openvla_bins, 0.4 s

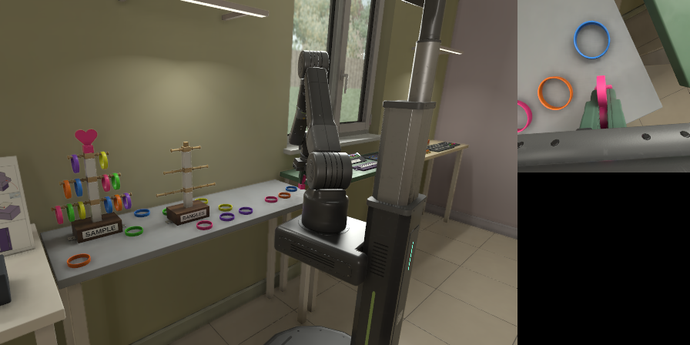R 214 41 1541, -11 86 50, 95 -6 31, 7. Base. Camera 522, 3 -96 -27

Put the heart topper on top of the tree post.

70 97 84 128 72 112 1 128 128 128
